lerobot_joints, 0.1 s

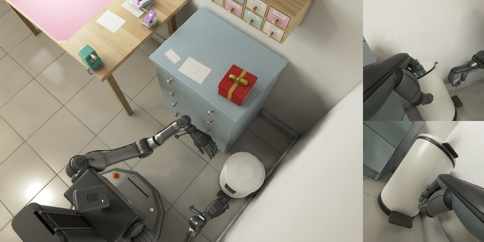R joints -15 32 129 -7 -45 39, 522 -448 155, 59 -13 -80, 78 -16 60, 2, tips 18 47 147, 25 67 149, 5 67 149, -15 67 145, -33 69 130. L joints 56 -10 67 73 -82 -48, 650 -207 359, -18 -64 -74, -5 76 -65, 66, tips 18 -14 148, 25 -97 149, 4 -98 149, -15 -98 145, -33 -101 130. Torso joints 19. Camera 292 -436 2035, 24 27 -93, 66 -75 -5
{"right_j1.pos": -14.7, "right_j2.pos": 32.1, "right_j3.pos": 128.8, "right_j4.pos": -7.4, "right_j5.pos": -44.5, "right_j6.pos": 39.5, "right_grip.pos": 1, "right_thumb_x.pos": 18.3, "right_thumb_y.pos": 47.2, "right_thumb_z.pos": 147.1, "right_index_x.pos": 24.6, "right_index_y.pos": 66.7, "right_index_z.pos": 148.9, "right_middle_x.pos": 4.7, "right_middle_y.pos": 66.6, "right_middle_z.pos": 148.7, "right_ring_x.pos": -14.9, "right_ring_y.pos": 66.6, "right_ring_z.pos": 144.7, "right_little_x.pos": -33.2, "right_little_y.pos": 69.0, "right_little_z.pos": 130.2, "left_j1.pos": 56.2, "left_j2.pos": -9.7, "left_j3.pos": 67.1, "left_j4.pos": 73.2, "left_j5.pos": -82.1, "left_j6.pos": -47.9, "left_grip.pos": 58, "left_thumb_x.pos": 17.7, "left_thumb_y.pos": -13.7, "left_thumb_z.pos": 148.3, "left_index_x.pos": 25.0, "left_index_y.pos": -97.5, "left_index_z.pos": 149.5, "left_middle_x.pos": 4.5, "left_middle_y.pos": -97.9, "left_middle_z.pos": 149.4, "left_ring_x.pos": -14.6, "left_ring_y.pos": -97.8, "left_ring_z.pos": 144.8, "left_little_x.pos": -32.9, "left_little_y.pos": -100.9, "left_little_z.pos": 130.3, "t1.pos": 19.0}

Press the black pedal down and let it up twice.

{"right_j1.pos": -11.0, "right_j2.pos": 30.3, "right_j3.pos": 123.4, "right_j4.pos": -1.9, "right_j5.pos": -45.8, "right_j6.pos": 34.4, "right_grip.pos": 0, "right_thumb_x.pos": 18.3, "right_thumb_y.pos": 46.2, "right_thumb_z.pos": 148.1, "right_index_x.pos": 24.7, "right_index_y.pos": 65.7, "right_index_z.pos": 148.9, "right_middle_x.pos": 4.7, "right_middle_y.pos": 64.6, "right_middle_z.pos": 148.7, "right_ring_x.pos": -14.9, "right_ring_y.pos": 63.2, "right_ring_z.pos": 144.7, "right_little_x.pos": -33.2, "right_little_y.pos": 65.6, "right_little_z.pos": 130.2, "left_j1.pos": 56.2, "left_j2.pos": -9.7, "left_j3.pos": 67.1, "left_j4.pos": 73.3, "left_j5.pos": -82.1, "left_j6.pos": -47.9, "left_grip.pos": 58, "left_thumb_x.pos": 17.9, "left_thumb_y.pos": -13.3, "left_thumb_z.pos": 148.3, "left_index_x.pos": 25.0, "left_index_y.pos": -97.7, "left_index_z.pos": 149.5, "left_middle_x.pos": 4.5, "left_middle_y.pos": -98.1, "left_middle_z.pos": 149.4, "left_ring_x.pos": -14.5, "left_ring_y.pos": -98.0, "left_ring_z.pos": 144.8, "left_little_x.pos": -32.8, "left_little_y.pos": -100.8, "left_little_z.pos": 130.3, "t1.pos": 19.0}
